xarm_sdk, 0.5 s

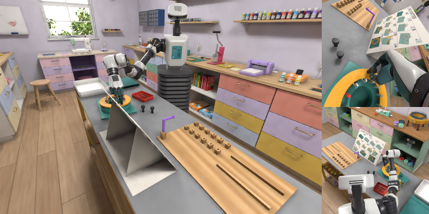R 611 -419 118, -3 1 -100, 94 34 -3, 11, tips 16 27 124, 15 62 125, 7 45 63, -10 43 56, -22 42 51. Base. Camera 1486 -239 504, -89 7 -46, 7 100 1
arm.set_servo_cartesian([611.3, -418.7, 117.7, -178.4, -1.1, 110.1])
arm.set_gripper_position(102)
arm.move_thumb(15.6, 27.3, 124.0)
arm.move_index(15.3, 62.3, 124.9)
arm.move_middle(6.7, 45.2, 62.8)
arm.move_ring(-10.3, 42.7, 55.7)
arm.move_little(-22.0, 42.2, 50.8)
base.move(0.0, 0.0, 0.0)

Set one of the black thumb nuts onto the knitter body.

arm.set_servo_cartesian([609.9, -420.4, 116.6, -178.4, -1.0, 51.6])
arm.set_gripper_position(0)
arm.move_thumb(17.0, 43.4, 119.6)
arm.move_index(18.5, 46.8, 119.7)
arm.move_middle(6.6, 44.8, 63.1)
arm.move_ring(-10.5, 43.0, 55.7)
arm.move_little(-21.3, 41.4, 51.3)
